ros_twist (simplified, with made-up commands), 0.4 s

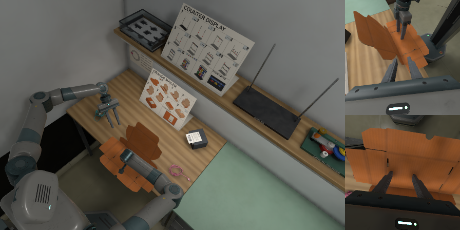R 532 43 837, 20 0 -98, 0 100 0, 70. L 610 299 993, -20 -60 -78, -96 29 2, 36. Base. Camera 145 -397 2308, 49 30 -82, 64 -76 11

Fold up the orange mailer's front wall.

right_twist: {linear: {x: 0.000, y: 0.000, z: 0.000}, angular: {x: 0.00, y: 0.00, z: 0.00}}
right_gripper: {position: 0.070}
left_twist: {linear: {x: -0.267, y: -0.086, z: -0.104}, angular: {x: 0.06, y: -1.00, z: -0.99}}
left_gripper: {position: 0.024}
cmd_vel: {linear: {x: 0.000, y: 0.000}, angular: {z: 0.000}}
